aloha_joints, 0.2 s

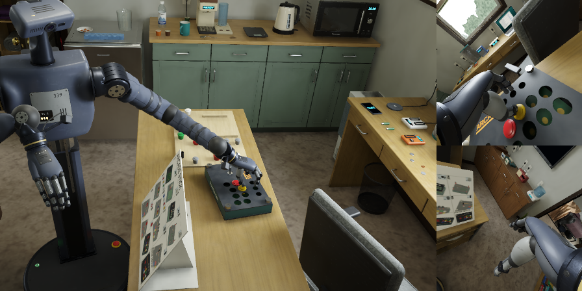R joints 85 29 -70 116 59 -93 65, 498 -37 353, 1 0 -100, 97 26 1, 96, tips 15 -12 123, 21 106 124, 4 106 125, -13 107 122, -28 104 102. L joints -22 44 28 95 8 -65 62, 358 686 81, 7 18 -98, -35 -92 -20, 34, tips 15 -23 124, 24 -72 125, 7 -73 125, -10 -40 64, -21 -39 59. Torso joints 770. Base. Camera 1470 -32 1130, -74 38 -55, 41 91 7
[-0.383, 0.776, 0.495, 1.662, 0.132, -1.136, 1.081, 0.36, 0.015, -0.023, 0.124, 0.024, -0.072, 0.125, 0.007, -0.073, 0.125, -0.010, -0.040, 0.064, -0.021, -0.039, 0.059, 1.490, 0.511, -1.227, 2.031, 1.029, -1.631, 1.141, 1.00, 0.015, -0.012, 0.123, 0.021, 0.106, 0.124, 0.004, 0.106, 0.125, -0.013, 0.107, 0.122, -0.028, 0.104, 0.102, 0.770, 0.000, 0.000, 0.000]

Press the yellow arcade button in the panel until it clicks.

[-0.374, 0.771, 0.478, 1.637, 0.121, -1.121, 1.085, 0.39, 0.015, -0.020, 0.125, 0.024, -0.072, 0.125, 0.007, -0.073, 0.125, -0.010, -0.040, 0.066, -0.021, -0.039, 0.059, 1.492, 0.501, -1.229, 2.021, 1.029, -1.632, 1.139, 1.00, 0.015, -0.012, 0.123, 0.021, 0.106, 0.124, 0.004, 0.106, 0.125, -0.013, 0.107, 0.122, -0.028, 0.104, 0.102, 0.769, 0.000, 0.000, 0.000]
